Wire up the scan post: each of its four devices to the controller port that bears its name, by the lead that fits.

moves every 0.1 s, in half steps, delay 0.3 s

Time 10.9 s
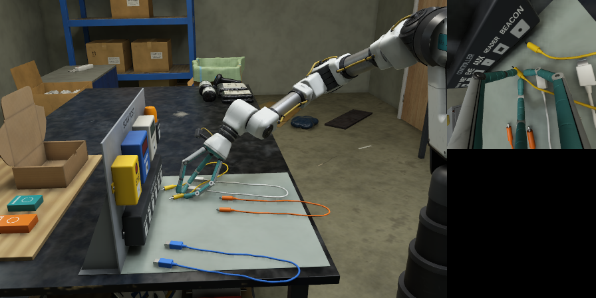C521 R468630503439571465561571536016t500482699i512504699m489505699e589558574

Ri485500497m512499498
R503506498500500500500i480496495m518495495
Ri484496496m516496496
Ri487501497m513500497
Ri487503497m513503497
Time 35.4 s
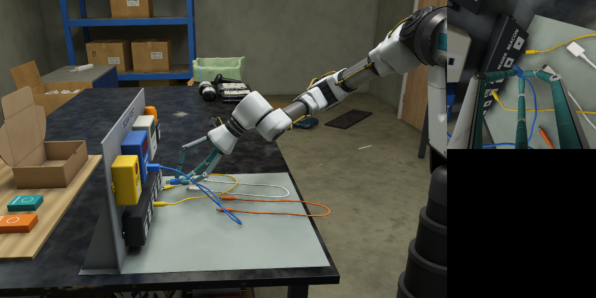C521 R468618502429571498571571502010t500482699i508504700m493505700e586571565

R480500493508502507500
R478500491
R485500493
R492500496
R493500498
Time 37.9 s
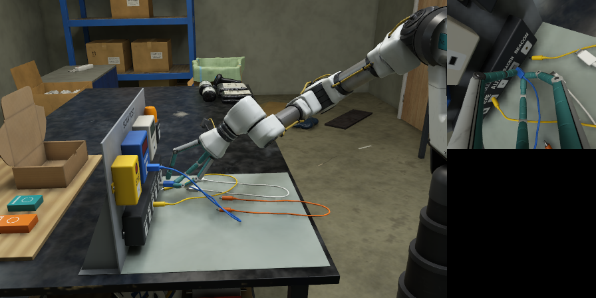C521 R462618501428569506569572510016t500482699i507510700m492510701e580573560

R506496498
R512496499
R517494500
R520492500
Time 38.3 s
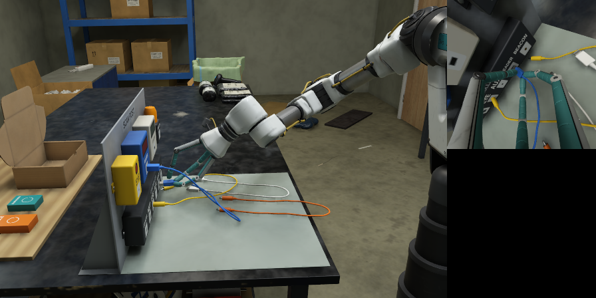C521 R463618502427569506569572510014t500482699i508507700m492508701e580573560

R514492499
hold
hold
R503498498
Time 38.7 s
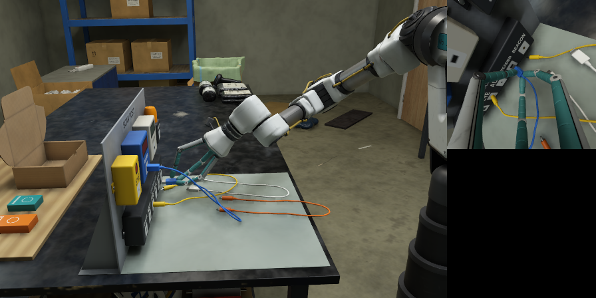C521 R465618502427568506569572510012t500482699i508506700m493506701e582572561

hold
R502498499498500501500
R498500497488500501500
R492502496479500498500e516504508
R491504494482500499500e512506506
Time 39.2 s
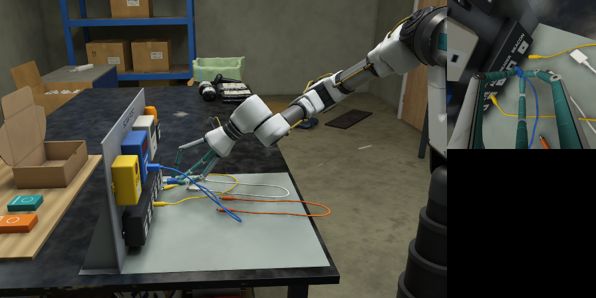C521 R466618502427568506569572510012t500482699i508506700m493506701e582572562

R491504494
R492502496496500501500
R492498496
R493498498
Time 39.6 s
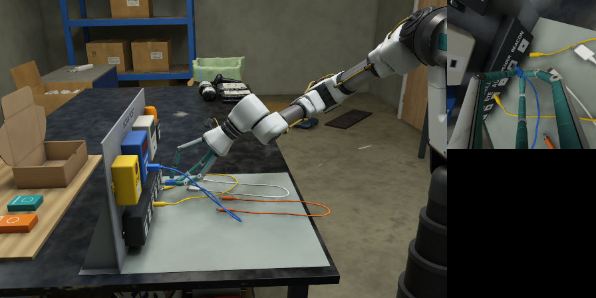C521 R465619501428569500569572503012t500482699i508506700m493506701e584573562

R492496496
hold
hold
hold
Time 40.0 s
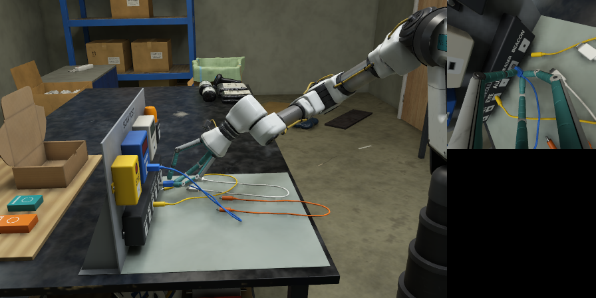C521 R463619501427569499569573502012t500482699i508506700m493506701e584573562

hold
R494496499503500500500
R490496500
R486494501503500500500
R483494500
hold
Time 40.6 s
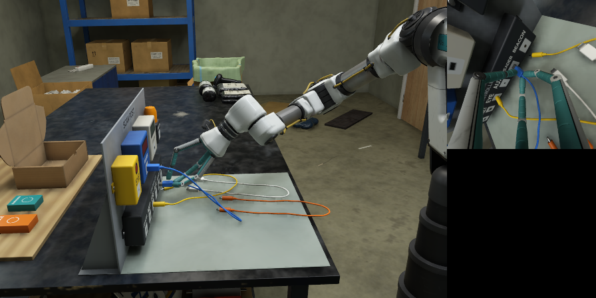C521 R462619501428569499569572502012t500482699i508507700m493507701e583573561

hold
hold
R474488499
R459482498
